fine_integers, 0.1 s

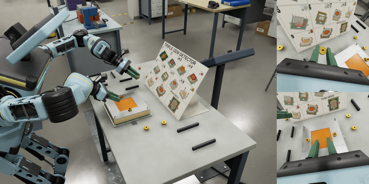R 524 -57 113, 74 21 -64, 28 -96 0, 26. L 651 137 121, 74 -30 -60, -38 -92 0, 23. Base. Camera 554 -1004 749, 7 84 -54, 99 -12 -5
52392,-5717,11277,-27138,-3830,-12719,2615,65144,13676,12131,26183,-5249,13041,2319,0,0,0

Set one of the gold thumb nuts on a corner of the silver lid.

52409,-5714,11251,-27136,-3827,-12716,2614,63212,9714,11131,25642,-6316,12775,137,0,2,0
